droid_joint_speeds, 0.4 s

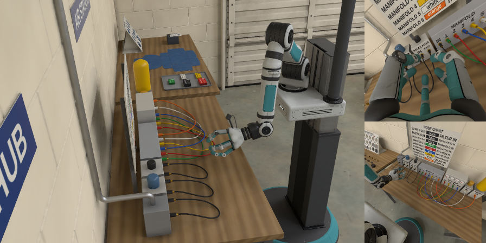R joints -49 42 129 53 -68 168, 541 270 191, 96 -3 -28, -29 -8 -96, 44, tips 0 -30 147, 29 -9 146, 18 25 147, -18 25 146, -28 -9 147. Torso joints 774. Base. Camera 805 1659 1118, -9 -87 -49, -99 13 -5

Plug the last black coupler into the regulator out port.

done
